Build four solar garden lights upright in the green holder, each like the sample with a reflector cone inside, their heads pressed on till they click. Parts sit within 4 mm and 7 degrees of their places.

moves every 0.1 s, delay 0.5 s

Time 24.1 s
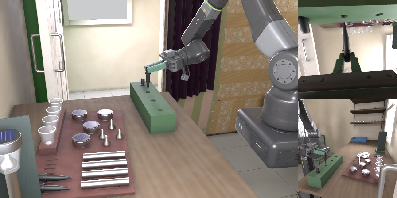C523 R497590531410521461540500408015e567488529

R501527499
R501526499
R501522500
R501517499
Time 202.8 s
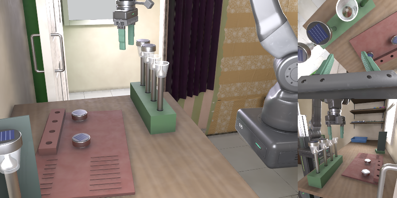C523 R475569520500600500470500405070e550478483

R468538483500495501500
R469540484500494501500
R472542485500494501500
R476542487500495501500
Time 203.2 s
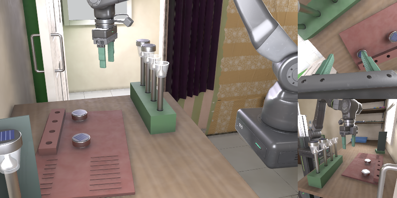C523 R458584512501600500478501402070e535489481

R483538490
R490531493500498501500
R496519497
R499510499
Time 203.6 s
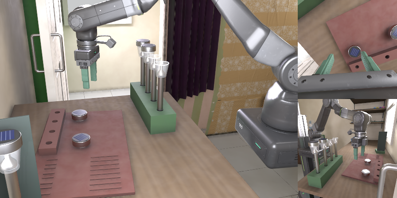C523 R445599506501600500485500401070e525500479

hold
hold
hold
hold
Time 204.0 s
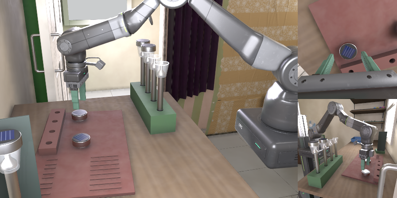C523 R437617501500600500491500400070e515515477

R501503500
R501508500
R501513499
R501516499
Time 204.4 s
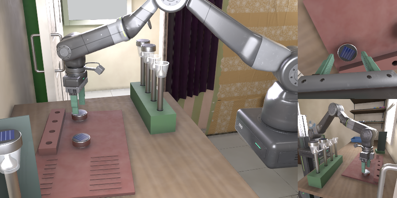C523 R436618501500600500491500400070e515515477

R501515499
R501510499
R501504499
hold
hold
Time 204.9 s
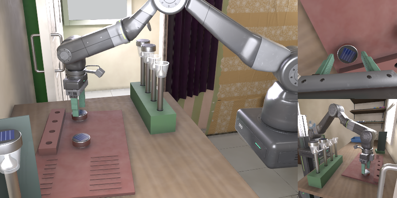C523 R436623501500600500491500400070e513518477

R501499500500500500471
hold
hold
hold
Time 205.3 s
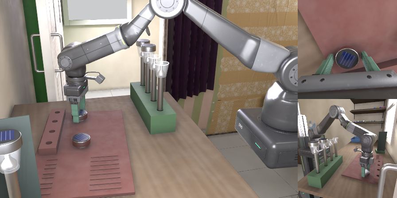C523 R436627501500600500491500400070e512520477

hold
hold
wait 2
R501496499500500500490
R501492499
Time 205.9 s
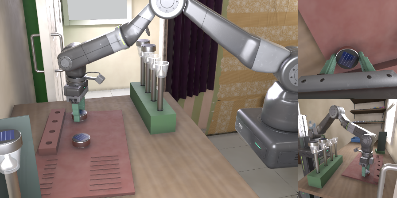C523 R436627501500600500491500400054e512520477

R502485500
R505477500
R513470502500501500500
R522465503
R530462505500502500500
R534460505500502500500
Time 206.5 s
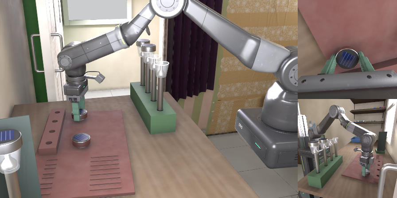C523 R436625501500600500491500400054e513518477

R536460505500503499500
R537460505500503499500
R538461505500503499500
R538461506500503500500
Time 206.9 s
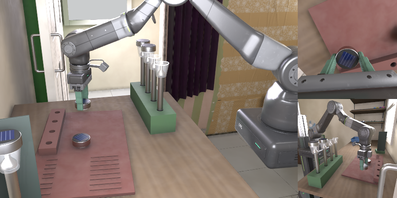C523 R443612502500600500490500401054e522504478

R539462506500503500500
R540462506500503499500
R540463506500503499500
R541465506500503499500
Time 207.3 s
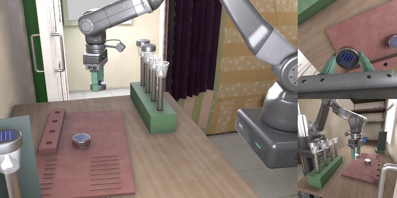C523 R458595505500600500485500401054e536488478

R542467506500503500500
R542469506500502500500
R542474506500502499500
R539482506500502499500
